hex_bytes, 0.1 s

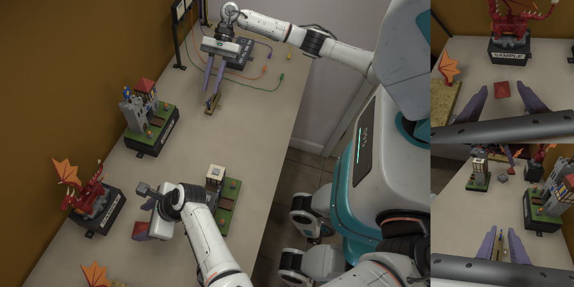R -19 764 714, -26 70 -67, -94 0 35, 29. L -203 800 252, -57 82 6, 10 0 99, 74. Base. Camera 1715, 0 84 54, 100 0 0

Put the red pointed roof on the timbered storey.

800800800800800800C617FE7F98048048007F06B7800800800
